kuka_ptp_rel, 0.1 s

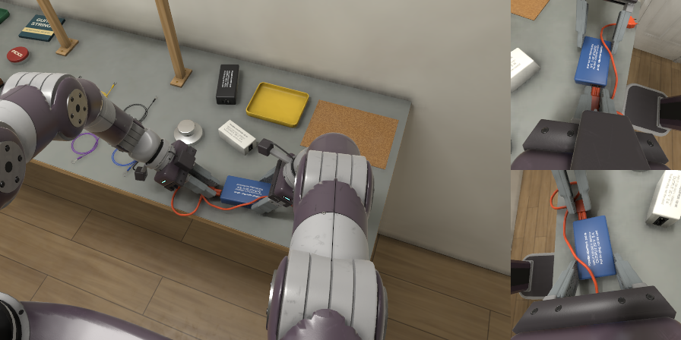R joints -12 96 0 47 51 47 55, 537 39 24, -8 56 -82, 99 13 -1, 64. L joints 16 81 23 52 -118 -53 30, 509 156 30, 10 -70 -70, -99 -14 0, 19. Torso joints 829. Camera 103 -152 845, 50 24 -84, 37 -93 -4

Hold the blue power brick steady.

R: GRIP(53.4)
L: PTP_REL {A1 -0.22, A2 -0.06, A3 0.10, A4 0.06, A5 0.24, A6 0.12, A7 -0.06}
L: GRIP(0.0)
